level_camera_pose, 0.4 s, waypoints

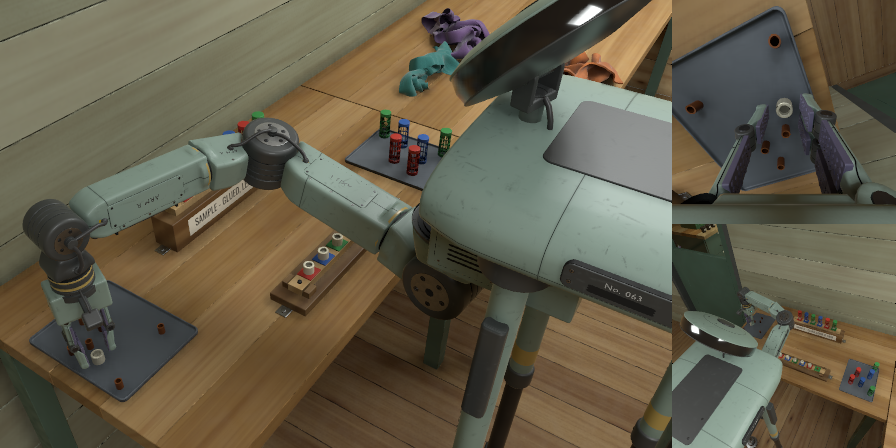R -383 841 710, 0 100 0, -82 0 -57, 35. Base. Camera 882, 1 63 77, 100 -1 0
R404710428500600500418500443035 B500500500

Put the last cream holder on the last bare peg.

R404713427500600500418500443035
